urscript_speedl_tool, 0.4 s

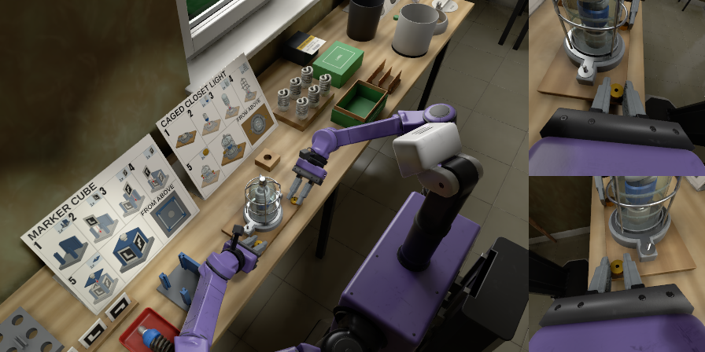R 90 1118 804, -49 55 -68, -82 0 58, 24. L -24 1118 643, 48 55 68, 82 0 -58, 25. Base. Camera 1153, 0 78 63, 100 1 0

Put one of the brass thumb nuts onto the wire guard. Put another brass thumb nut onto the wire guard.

speedl(in_tool([0.041, 0.008, -0.024, 0.00, 0.00, 0.00]), a=5) # right
rq_move(255) # right
speedl(in_tool([0.044, -0.009, -0.025, 0.00, 0.00, 0.00]), a=5) # left
rq_move(255) # left
set_base([0.000, 0.000, 0.000])
